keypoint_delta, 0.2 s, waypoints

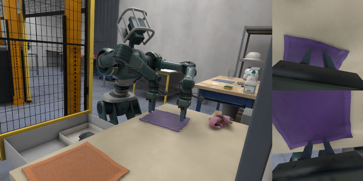R 130 373 1041, 0 100 0, -50 0 -87, 35. L 306 374 941, 1 100 1, -50 1 -87, 36. Base. Camera 568, 2 24 97, 100 -8 0

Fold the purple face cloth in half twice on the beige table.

R502502503502501500502501500 L503503504 B500500500
